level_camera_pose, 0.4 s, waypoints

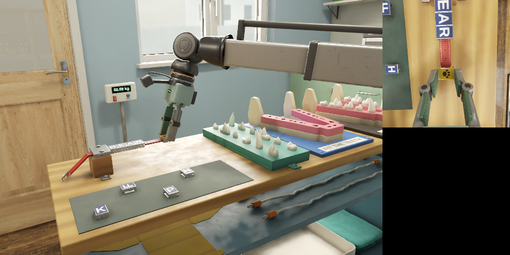R -72 239 759, -30 94 -16, -47 0 88, 29. Base. Camera 306, -1 28 96, 100 4 0
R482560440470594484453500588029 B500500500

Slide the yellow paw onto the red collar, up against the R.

R473560435470594484453500588000
